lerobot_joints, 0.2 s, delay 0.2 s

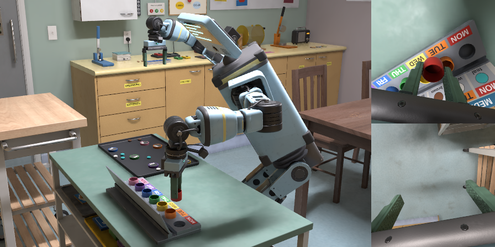R joints 156 49 -97 82 -70 111 -95, 523 -342 335, 1 0 -100, 76 65 1, 110. L joints 99 102 -71 85 95 -87 -27, 327 700 95, 1 0 -100, 18 98 0, 35. Torso joints 336. Base. Camera 223 1935 702, 6 -95 -29, -100 -6 0
{"right_j1.pos": 155.9, "right_j2.pos": 49.2, "right_j3.pos": -96.7, "right_j4.pos": 82.3, "right_j5.pos": -70.0, "right_j6.pos": 111.3, "right_j7.pos": -94.5, "right_grip.pos": 100, "left_j1.pos": 99.1, "left_j2.pos": 102.3, "left_j3.pos": -70.7, "left_j4.pos": 84.9, "left_j5.pos": 95.0, "left_j6.pos": -87.0, "left_j7.pos": -26.8, "left_grip.pos": 31, "t1.pos": 336.4, "forward.pos": 0.0, "left.pos": 0.0, "turn_left.pos": 0.0}

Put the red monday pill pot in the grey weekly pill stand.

{"right_j1.pos": 156.1, "right_j2.pos": 49.1, "right_j3.pos": -96.6, "right_j4.pos": 82.1, "right_j5.pos": -70.0, "right_j6.pos": 111.4, "right_j7.pos": -94.6, "right_grip.pos": 100, "left_j1.pos": 99.1, "left_j2.pos": 98.2, "left_j3.pos": -70.0, "left_j4.pos": 66.3, "left_j5.pos": 93.8, "left_j6.pos": -88.2, "left_j7.pos": -41.7, "left_grip.pos": 27, "t1.pos": 335.0, "forward.pos": 0.0, "left.pos": 0.0, "turn_left.pos": 0.0}
